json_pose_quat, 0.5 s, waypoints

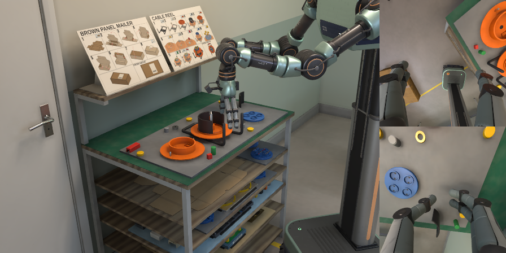R 473 -414 148, 5 2 -100, 81 -59 2, 24, tips 0 -21 146, 12 20 147, -12 20 147. L 657 236 269, 0 0 -100, 0 -100 0, 126, tips 0 75 145, 12 -74 147, -12 -74 147. Base. Camera 1051 1606 853, -17 -90 -40, -98 20 -4
{"right": {"position": [0.473, -0.414, 0.148], "rotation": [0.000, 0.891, 0.453, 0.027], "gripper": 0.024, "thumb": [0.000, -0.021, 0.146], "index": [0.012, 0.020, 0.147], "middle": [-0.012, 0.020, 0.147]}, "left": {"position": [0.657, 0.236, 0.269], "rotation": [0.001, -1.000, 0.000, 0.001], "gripper": 0.126, "thumb": [0.000, 0.075, 0.145], "index": [0.012, -0.074, 0.147], "middle": [-0.012, -0.074, 0.147]}, "base": [0.000, 0.000, 0.000]}

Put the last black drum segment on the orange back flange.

{"right": {"position": [0.365, -0.525, 0.122], "rotation": [-0.001, 0.862, 0.508, 0.000]}, "left": {"position": [0.656, 0.236, 0.269]}}
